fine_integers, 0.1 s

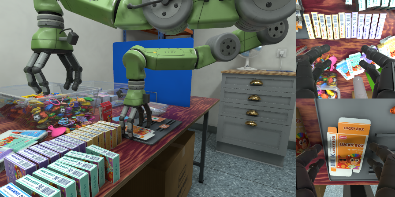R 469 107 25, 0 0 -100, 1 -100 0, 98, tips 18 -57 147, 18 57 147, -18 57 147, -18 -57 147. L 562 344 199, 0 0 -100, -1 100 0, 64, tips 19 40 147, 18 -40 147, -18 -40 147, -18 40 146. Base. Camera 98 622 269, 52 -83 -20, -85 -53 1
46930,10650,2515,-31390,-172,-11,9797,1819,-5716,14670,1842,5681,14688,-1842,5687,14668,-1842,-5721,14684,56156,34360,19904,-113,31394,-71,6361,1882,3971,14678,1842,-3990,14661,-1842,-3961,14653,-1842,3968,14644,0,0,0

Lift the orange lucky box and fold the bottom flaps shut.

47043,10514,2436,-31391,-170,-7,8723,1819,-5016,14670,1842,5280,14688,-1842,5187,14669,-1842,-5320,14684,56146,34365,19908,-113,31393,-55,6412,1881,3992,14680,1842,-4023,14663,-1842,-3994,14655,-1842,4000,14647,-12,-10,0
